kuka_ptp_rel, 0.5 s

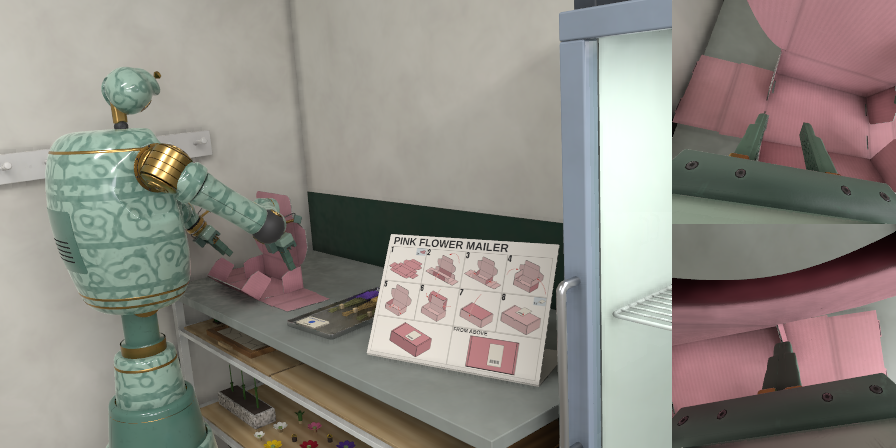R joints 53 11 -71 82 63 -101 97, 505 -33 88, 35 -1 -94, -5 -100 0, 0. L joints -6 9 -5 128 38 -94 35, 413 220 122, 63 -13 -77, -10 -99 8, 43. Torso joints 458. Base. Camera -663 -1778 635, 60 77 -20, 77 -63 -9

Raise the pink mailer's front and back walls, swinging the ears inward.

R: PTP_REL {A1 -0.02, A2 0.04, A3 -0.01, A4 0.13, A5 0.00, A6 -0.07, A7 0.10}
L: PTP_REL {A1 -3.81, A2 1.41, A3 -2.05, A4 -10.13, A5 -14.49, A6 22.30, A7 -4.83}
